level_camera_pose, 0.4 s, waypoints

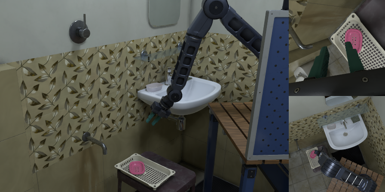R 42 751 1561, -57 82 7, 80 53 28, 32. Camera 1501, 0 35 94, 100 -1 0
R511688640443582507580553528032

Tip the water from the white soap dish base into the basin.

R517659678460585534584519551032
